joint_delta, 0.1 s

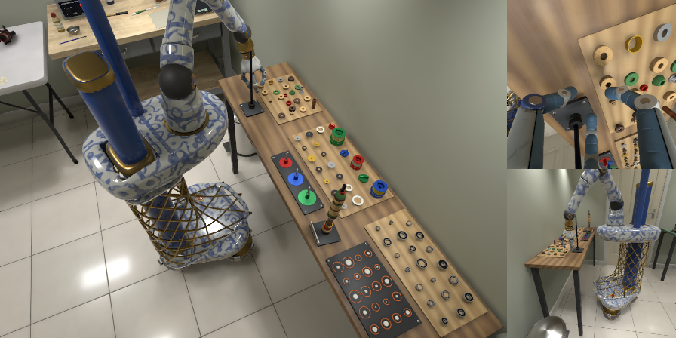R joints -48 49 -30 111 19 26 74, 479 117 841, 10 -22 -97, 42 -87 24, 48, tips 0 -33 147, 27 16 146, -27 16 146. Torso joints 587. Base. Camera -251 -774 1760, 37 46 -81, 77 -63 -1

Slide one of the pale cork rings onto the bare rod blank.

R664481572439504541373499t500501500i501500500m500500500 B500500500
